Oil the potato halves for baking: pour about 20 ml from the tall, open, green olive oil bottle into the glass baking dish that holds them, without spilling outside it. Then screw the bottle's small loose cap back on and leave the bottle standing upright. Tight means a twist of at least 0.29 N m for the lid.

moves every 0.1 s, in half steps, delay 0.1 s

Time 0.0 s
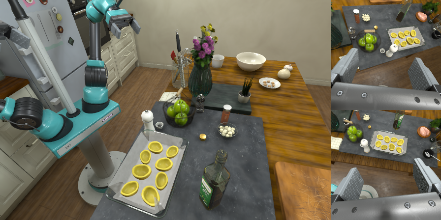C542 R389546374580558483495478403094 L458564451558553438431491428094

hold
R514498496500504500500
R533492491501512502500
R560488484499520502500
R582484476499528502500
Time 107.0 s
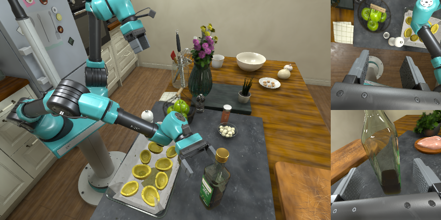C542 R525631326545514412411499454094 L473577432538588470466484408059

R451430532503498512500
R448422522504498514500
R451422524506496513500
R450422522506496513500
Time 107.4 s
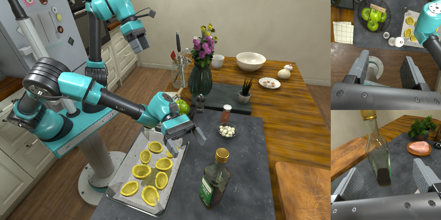C542 R513615333545521413412492452094 L473577433538588470466484408059

R450422522506498513500
R452422521504498514500
R452422521503496512500
R453428519503496512500
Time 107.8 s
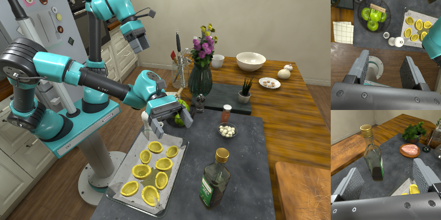C542 R503598338545528415415486450094 L473577433538588470466484408059

R459436517505498509500
R471452514504500507500
R479466508502500506500
R489482505
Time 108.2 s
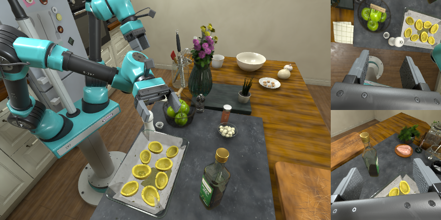C542 R495586341545534417417482448094 L473577433538588470466484408059

R494492502
hold
hold
hold
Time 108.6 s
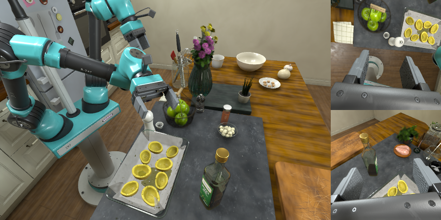C542 R493584342545534417417481448094 L473577433538588470466484408059

hold
hold
hold
hold
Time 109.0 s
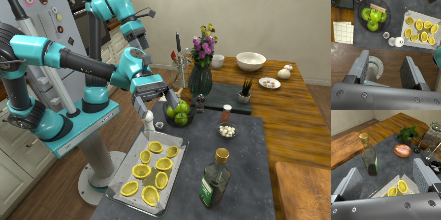C542 R493584342545534417417481448094 L473577433538588470466484408059

hold
hold
hold
hold
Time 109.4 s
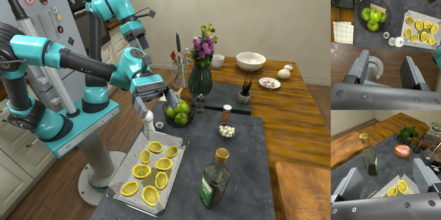C542 R493584342545534417417481448094 L473577433538588470466484408059

hold
hold
hold
hold
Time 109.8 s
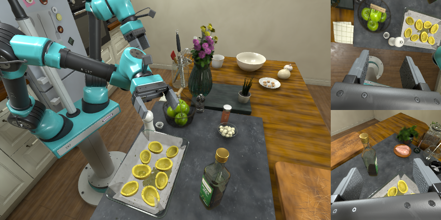C542 R493584342545534417417481448094 L473577433538588470466484408059

hold
hold
hold
hold
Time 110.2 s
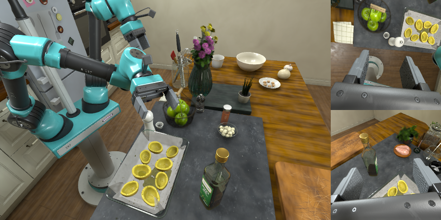C542 R493584342545534417417481448094 L473577433538588470466484408059

hold
hold
hold
hold
